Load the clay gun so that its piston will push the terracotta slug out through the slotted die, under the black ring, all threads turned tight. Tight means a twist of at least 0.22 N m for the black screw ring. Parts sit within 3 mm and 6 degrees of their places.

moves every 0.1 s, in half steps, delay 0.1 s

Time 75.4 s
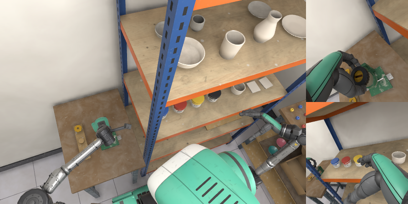C562 R624731344417555490481489598096t515488623i521606624m504606625r487607622l472604602e637778294 L464773353499600500510500400050t515487625i524423626m506421626r490459558l479460552e418713259

L498498499501592498500
L500498500501588498500
L500498500501588498500m500514496r500499499
L500498500501590498500e504500532
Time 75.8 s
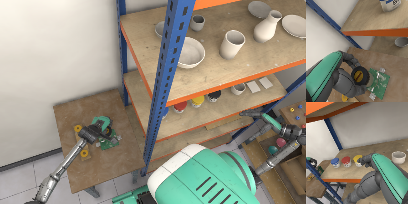C562 R624731344417555490481489597096t515488623i521606624m504606625r487607622l472604602e637778294 L464773353499600500456500410050t515487624i524423626m506421626r490459557l478459551e418714256

L500498500499594497500
L500498500498598499500
L500498500498604499500
L500498500498608499500e522504586
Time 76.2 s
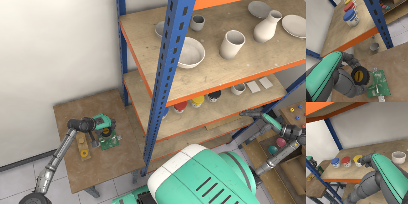C562 R624731344417555490481489597096t515488623i521606624m504606625r487607622l472604602e637778294 L463773352499600500409499458050t516487624i525423626m507421626r490458556l478459551e419716267

L500498500499610497500t499473494r499499500
L500498500498606499500
L501498498498596499500t495474494i498515497e538498579
L503498499500582500500
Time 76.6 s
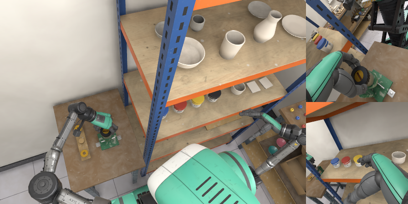C562 R624731344417555490481489598096t515488623i521606624m504606625r487607622l472604602e637778294 L463773352500600501405500530050t518486624i524422626m506422626r490457556l478459551e426716284

L502496501500568500500t494473494e533488555
L500496500499554502500
L502496501499542502500t489473495i500513498
L503498503500528500500t487474494
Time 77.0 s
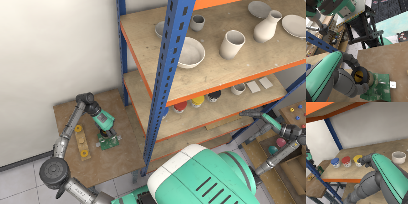C562 R624731344417555490481489597096t515488623i521606624m504606625r487607622l472604602e637778294 L462773352500600500426499567048t522486624i523424625m506422625r490457556l478459551e431715292

hold
L507498505t485475494m501514496
hold
Lt487476494i499510498
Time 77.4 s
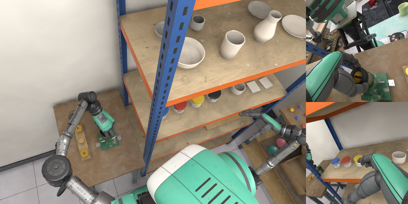C562 R624731344417555490481489597096t515488623i521606624m504606625r487607622l472604602e637778294 L462773352500600500432500573047t522485624i525425625m506421625r490457556l478459551e431715293

Lt494489499i499505500m500507499
L508496506t500501500i500499500m499500500
L508494506m500499500
L507494505t498501500i500499500m500498500
L505494504t498501500i500499500m500498500
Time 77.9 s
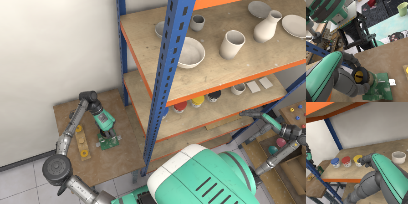C562 R624731344417555490481489598096t515488623i521606624m504606625r487607622l472604602e637778294 L463772352500600501432499574052t524488624i525421626m506420626r490457556l478459551e431715293

L502494501t498502500i499498500m500497500
L502486496498496499500t495507500i499491500m500492500r500501504l500501503
L499478493498488499500t494512500i499485500m500487500
L500466485500480500500t495513500i499485500m500487500r501503504l501503504e483482473
